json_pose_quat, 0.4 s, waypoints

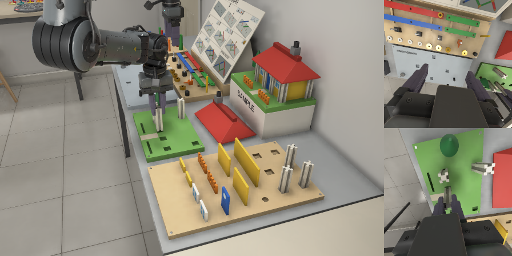R 163 -50 84, 0 0 -100, 100 0 0, 19. L 300 280 196, 0 0 -100, 0 -100 0, 94. Base. Camera 2 -941 611, 24 80 -55, 95 -30 -1
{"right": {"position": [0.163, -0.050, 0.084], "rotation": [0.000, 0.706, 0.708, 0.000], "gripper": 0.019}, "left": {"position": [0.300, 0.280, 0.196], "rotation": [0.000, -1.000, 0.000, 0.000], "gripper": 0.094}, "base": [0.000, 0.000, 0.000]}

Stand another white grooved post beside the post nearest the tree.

{"right": {"position": [0.164, -0.049, 0.082], "gripper": 0.000}}
